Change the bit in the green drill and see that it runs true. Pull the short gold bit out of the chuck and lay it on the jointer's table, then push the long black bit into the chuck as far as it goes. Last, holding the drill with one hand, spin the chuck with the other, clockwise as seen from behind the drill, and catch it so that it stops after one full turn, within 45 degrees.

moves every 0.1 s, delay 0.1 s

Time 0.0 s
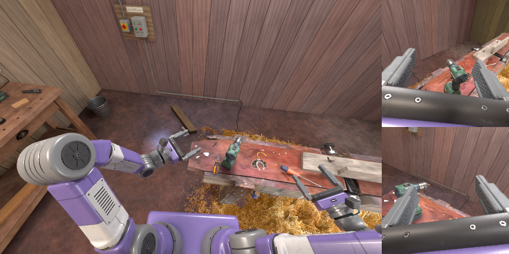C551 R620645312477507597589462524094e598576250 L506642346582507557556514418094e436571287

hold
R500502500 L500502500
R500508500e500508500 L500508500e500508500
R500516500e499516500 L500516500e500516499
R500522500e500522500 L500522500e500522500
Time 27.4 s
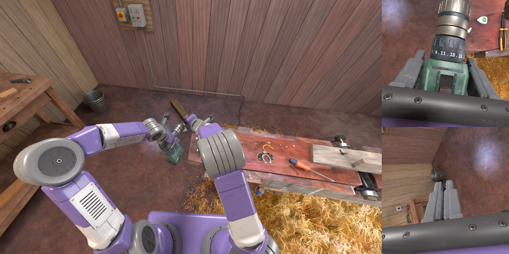C551 R496661395461551577550582472006e521580295 L478666363521588542589500454065e429574286

R499499497
R497499495
R497499495
R498499495
R498499495
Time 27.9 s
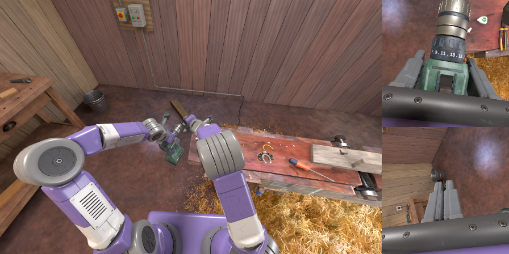C551 R495661394461551577550582472006e520580294 L478666363521588542589500454065e429574286

R497499495
R498499495
hold
R500499497
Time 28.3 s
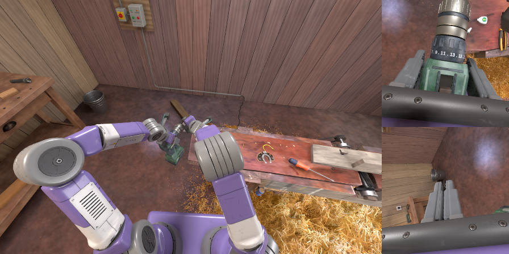C551 R494661392461550577550582472006e519579293 L478666362521588542589500454065e429574286

R500498498
R499498498
R498498499
R497500499
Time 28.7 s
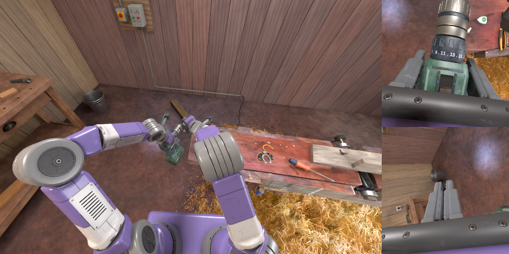C551 R494661392461551577551582472006e519579293 L478666363521588542589500454065e429574286

R497501499
R499502498
R500502498
R501502497
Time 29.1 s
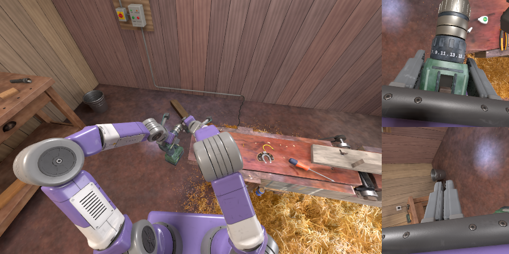C551 R494661392461550577550582472006e519580293 L478666362521589541589500455065e429574286

R502501497
R502499496
R502498497
R500497497
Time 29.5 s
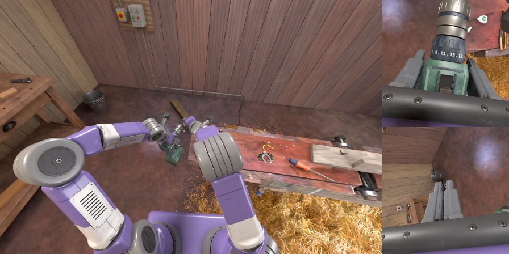C551 R495661392461550577550582472006e519579293 L478666362521588541589500454065e429574286

R499497498
R498498498
R496500496
R495500493
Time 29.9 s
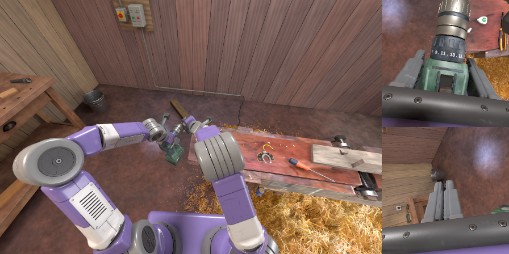C551 R494661392461551577550582472006e519579292 L478666362521588542589500454065e429574286

R495500491
R494499489
R493500488
hold
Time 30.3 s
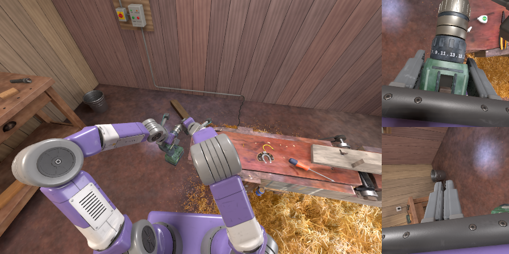C551 R493661389462550578550582472006e517579290 L478666362521589541589500454065e429574285

hold
hold
R495499493
R494499490
R493499488
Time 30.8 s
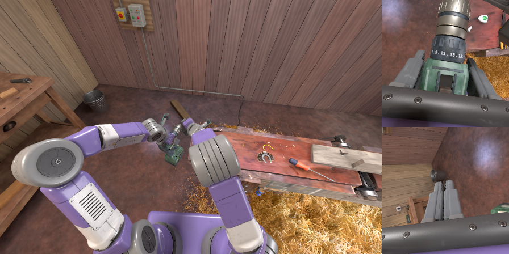C551 R492661388462550578550582472006e516578289 L477666362521589541589500454065e429574285

R492499488
R491499487
R491499487
R491499488
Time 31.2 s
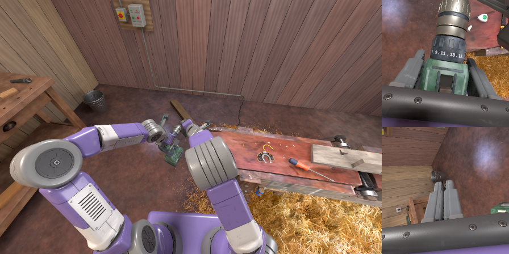C551 R492661387464550579550582471006e514578288 L477666361521589541589500453065e429574285

hold
R491499489
hold
R491499488
R490499487
R489499485
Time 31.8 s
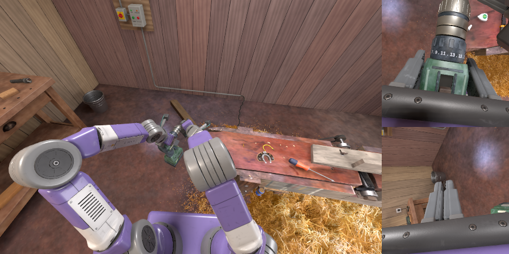C551 R492661387464550579550582471006e514578287 L477666361521589541588500453065e429573284

hold
R489499486
hold
hold
R491499490
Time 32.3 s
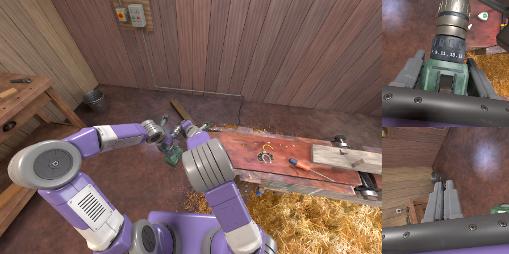C551 R492661386465550579550582471005e513578287 L477666360521589541588500453065e429573284

R493499495
R497499500
R500499504
R502499505
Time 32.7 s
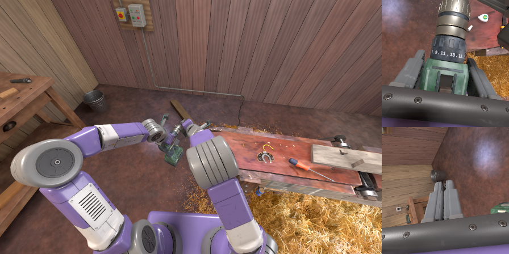C551 R492661388462550577550582472005e517578290 L477666362521589541589500454065e429574285

R503499505e505502506
R503499504e501502503
Re499501502
hold
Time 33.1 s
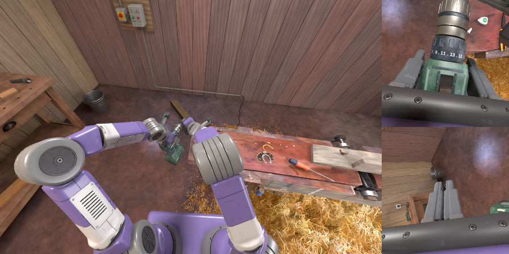C551 R492661390460551576551582472005e518578291 L478666363521588542589500455065e429574286

hold
R500499499500500500500
hold
hold
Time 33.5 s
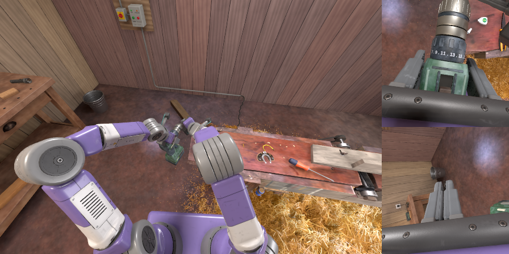C551 R492661389460551576551582472005e519578291 L478666363521588542589500455065e429574286

hold
R500499499500500500500
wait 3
R500499500500500500525
hold
hold
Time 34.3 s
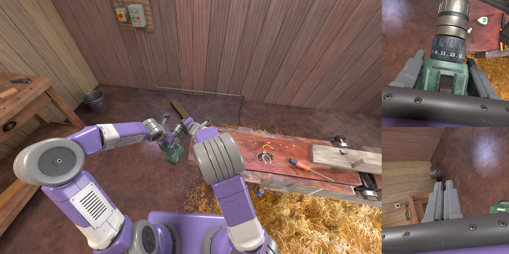C551 R492661389460551576551581472005e519578291 L478666363521588542589500455065e429574286

hold
hold
hold
R500500499500500500536
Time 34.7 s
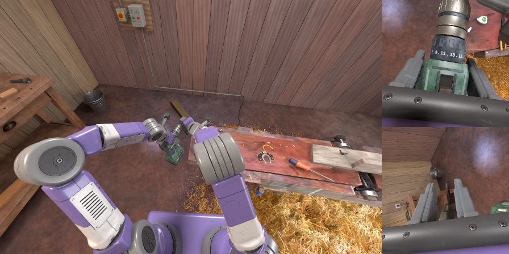C551 R492661389460551576551581472030e519578291 L478666363521588542589500454065e429574286

R502501498500501501500 L500495498501501500500
R504501498500502502500 L499495497501503500500
R506501496499502504500 L498495495500507500500
R506501491498501506500 L496494493500511500500
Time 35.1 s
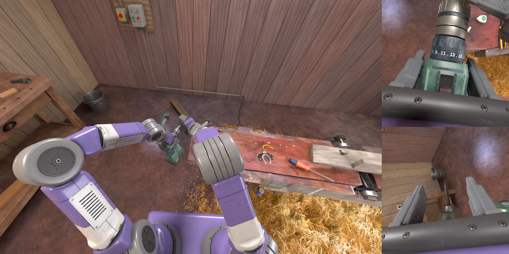C551 R494662389460551576548583470066e519578291 L478666362523589540586500449065e428575286

R507501486496500508500 L496495492501514500500
R507502483496498510500 L495495490501517500500
R508502483496497512500 L495496489501518500500
R506502482497495514500 L495495490501518499500
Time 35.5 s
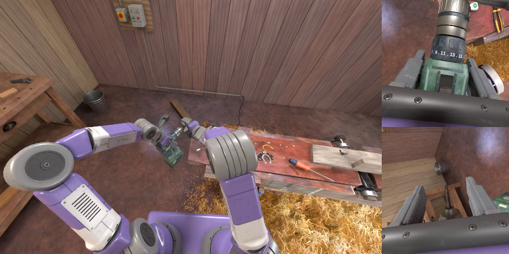C551 R497663383451548573536587466066e528576293 L475666358532589533572500430065e421578284

R504501480498494514500 L495495491501517499500
R503501478499494513500 L495495490500517500500
R501500477501494513500 L494495489501518500500
R499501476503494513500e509506510 L495495489501518499500
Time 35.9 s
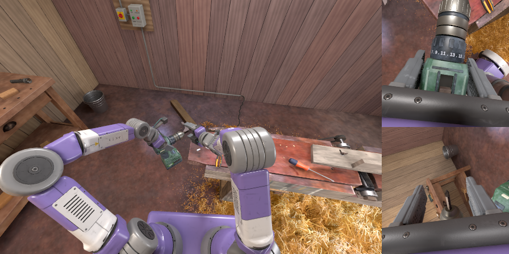C551 R498663374437538567521592467066e537576296 L473666354540589524551501414065e413583283

R495500475505494512500e503508511 L494496490500518499500e481518501
R490499474506494511500e500510512 L494495490500518499500e480522503
R485499475508494510500e496511512 L494495490501517499500e482521502
R481499476509495508494e491512511 L495495490501515499500e487516501
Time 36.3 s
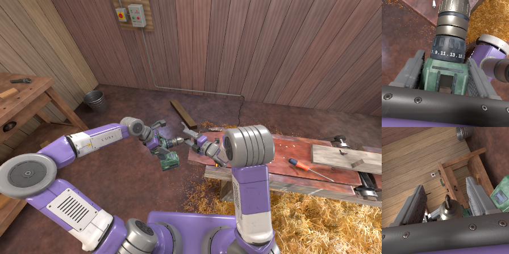C551 R494663363426521564507597477066e537580301 L471666350544589512526500403065e405591283

R480499481508496506500e489511508 L496495493501511499500e493511502
R481499488506496504500e490509507 L498495495500507499500e496506501
R482500494504496502500e491507505 L499495497500504499500e498503501
R483499499502497501500e491504502 Le500500501
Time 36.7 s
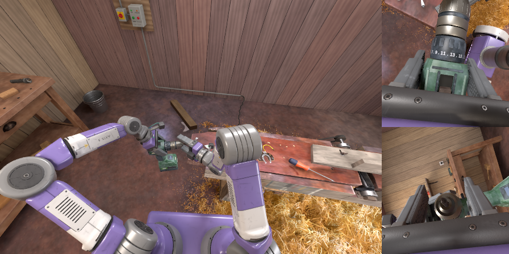C551 R486663358421510561502599486060e533584304 L469666348546589506514500401065e403594284

R483499500
R483500500
R485501500
R487500500
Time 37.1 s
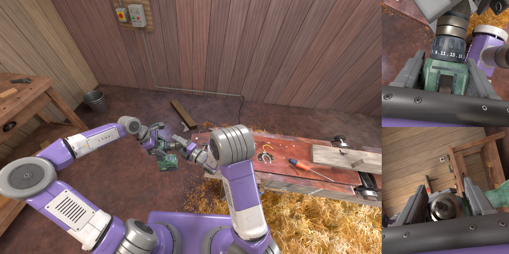C551 R479663358420510560502599487060e530585304 L469666348546589506514500401065e403594284

R491499500
hold
hold
hold
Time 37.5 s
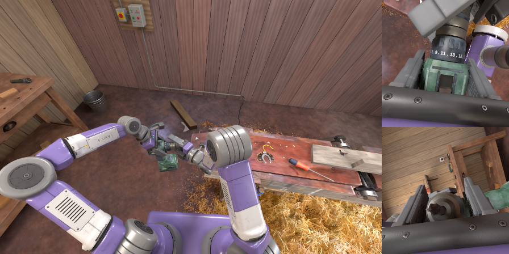C551 R476663358420510560502599487060e528585303 L469666348546589506514500401065e403594284

hold
R501500499500500500460
R501500499500500500460
R500500499500500500460
hold
R500499499500500500460
R501499499500500500490
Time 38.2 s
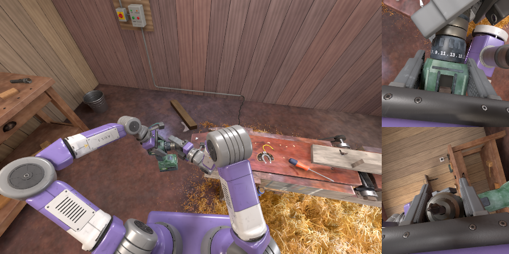C551 R476663358420510560502599486046e528585303 L469666348546589506514500401065e403594284

R500499499502500500490
R500498499507500501490
R499496497513500502500e490513508
R499493497522499503500e486521513
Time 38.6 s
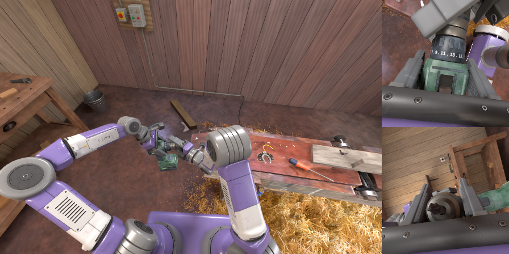C551 R477663358421507561501599490046e527587304 L469667348545589509513503401065e403594283

R499491497528499504500e492528520
R499492498527500504500e501528522
R500493498522500503500e505522518
R500495497514500502500e503515511
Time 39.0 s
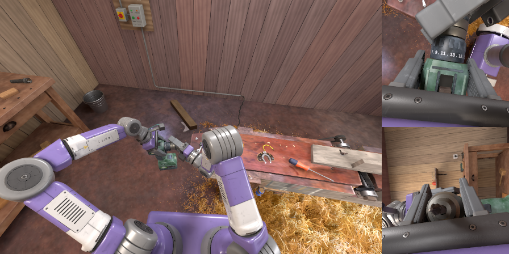C551 R476661358420489559498599515046e526593310 L469666348545589510513505401065e403593282

hold
hold
hold
R500495498515500502500e505517512
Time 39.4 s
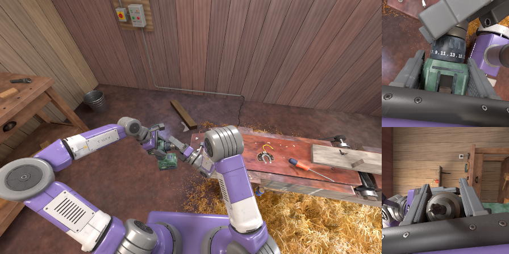C551 R476660357421484559497597522046e527595311 L469666348545589510513504401065e403593282

R500492496525500504500e511527520
R500491494534500505500e516538525
R500489493540500506500e520544525
R500489491543499507500e522546523
